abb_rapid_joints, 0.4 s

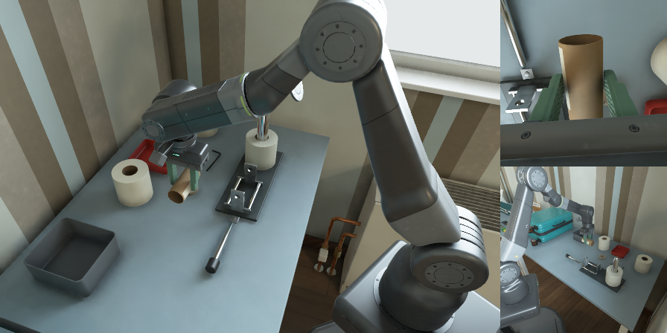R joints -30 43 75 0 60 89, 574 224 907, 3 2 -100, 86 51 3, 42. Torso joints 414. Camera 15 536 1530, 54 -51 -67, -66 -75 4
MoveAbsJ [-30.2,42.6,75.5,0.0,60.0,89.3], vmax, fine, tool0;
g_MoveTo 42.4;
Set_torso [414.0];

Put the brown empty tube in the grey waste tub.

MoveAbsJ [-37.1,49.7,63.7,-0.3,63.2,96.4], vmax, fine, tool0;
g_MoveTo 39.6;
